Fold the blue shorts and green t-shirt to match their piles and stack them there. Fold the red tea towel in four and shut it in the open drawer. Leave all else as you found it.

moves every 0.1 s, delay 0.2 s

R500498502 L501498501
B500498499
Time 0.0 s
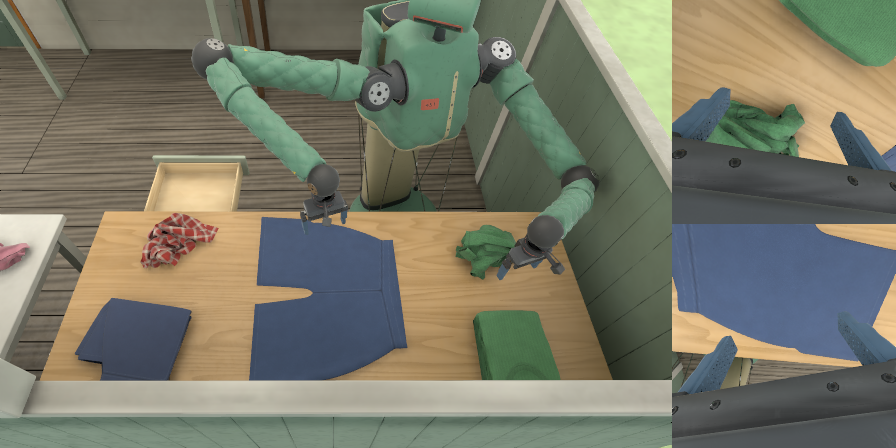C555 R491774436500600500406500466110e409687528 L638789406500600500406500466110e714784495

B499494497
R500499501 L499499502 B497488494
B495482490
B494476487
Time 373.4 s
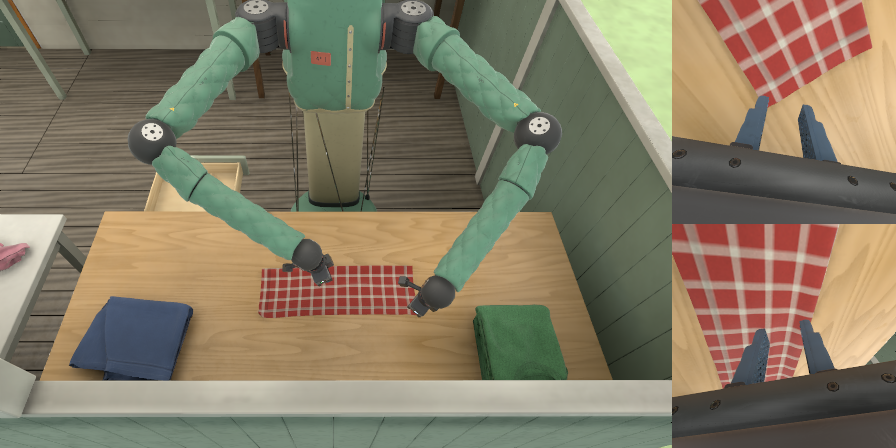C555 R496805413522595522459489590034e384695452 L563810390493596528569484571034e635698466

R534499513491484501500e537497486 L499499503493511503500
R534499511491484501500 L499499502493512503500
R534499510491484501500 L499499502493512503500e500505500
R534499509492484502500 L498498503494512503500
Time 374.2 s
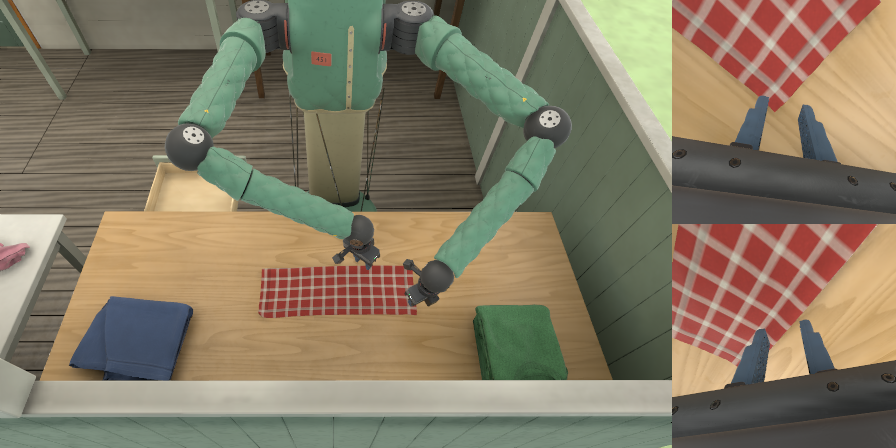C555 R526806422511599507421504561034e413692443 L563811392492599512590502543034e642697471

R533505507498483504500 L498501503496512500500
R534505506498483504500e546511497 L498501502496512500500
R533506505498483503500e547509498 L499501502496512500500
R533506505497482503500e547512500 L499501502496512500500e496504497
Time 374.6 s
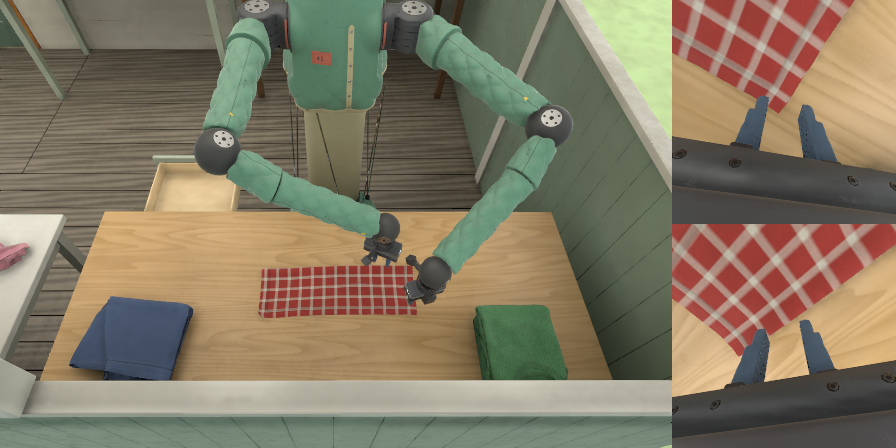C555 R541808425503600506408501538034e431694441 L563812392493599507596505526034e643698472

R533506504497482504500e545515502 L499501502496512500500
R533505503497483504500e544513504 L498499501495512500500
R526506502498486503500e539515504 L499503503496509500500
R518504501499490502500e527511504 L499500502498507500500
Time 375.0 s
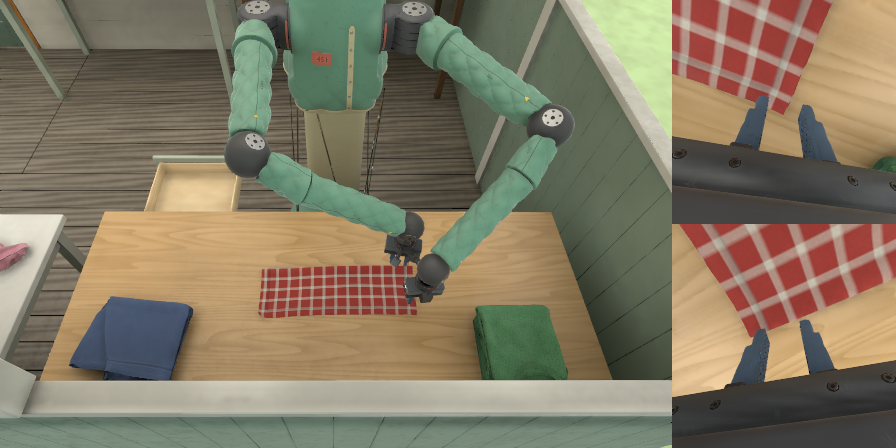C555 R556811426496600502401496513034e449696442 L563813392494600503600506508034e643697472

R509501501499495500500e517510502 L498499501499504500500
Re508508501
hold
R498498501500500500500
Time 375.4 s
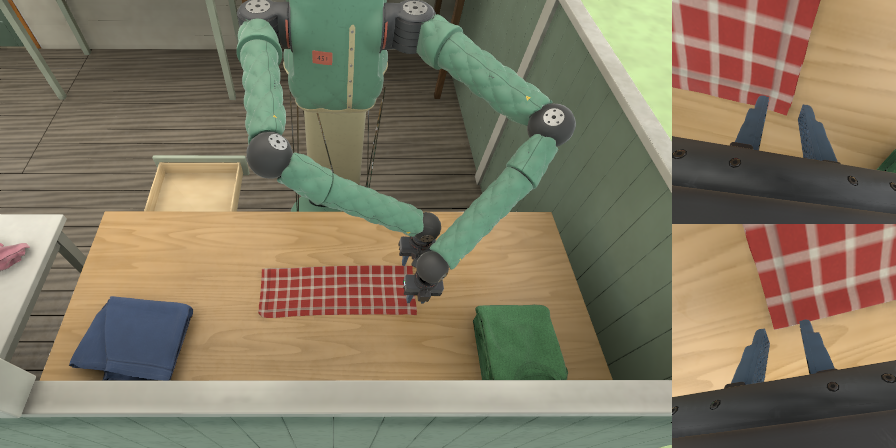C555 R563813426494600500400494501034e455697443 L563814392494600500600506499034e644698472

hold
R500499501
hold
hold
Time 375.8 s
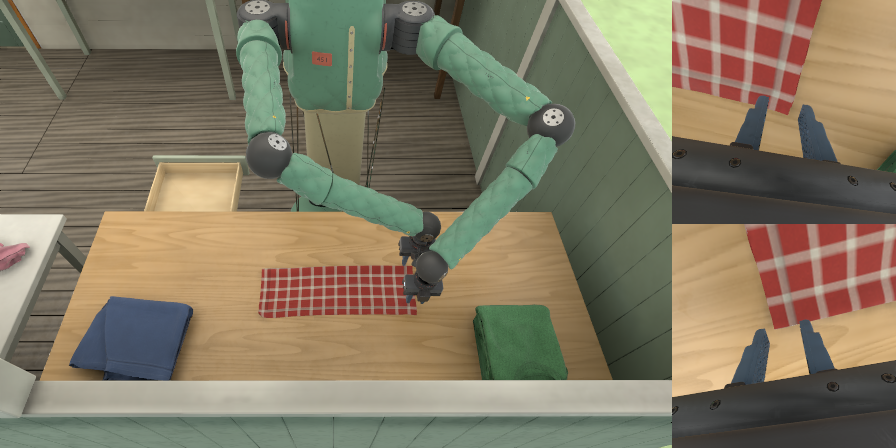C555 R562814426494600500400494500034e456697443 L563814393494600500600506499034e644697473

L498498501
hold
hold
hold
